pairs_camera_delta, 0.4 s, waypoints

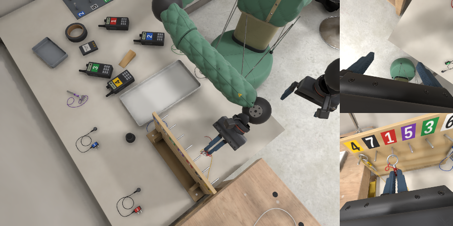R 138 130 787, -66 66 35, -61 -75 27, 7. L 446 -28 766, 0 34 94, -85 -50 18, 110. Camera 916, 0 -34 -94

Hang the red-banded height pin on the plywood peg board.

R: position x=-21 y=+15 z=+0 rotation rx=-5.0 ry=-6.0 rz=+3.1 grip=-7 | L: position x=+0 y=+0 z=+0 rotation rx=-0.1 ry=+0.0 rz=+0.0
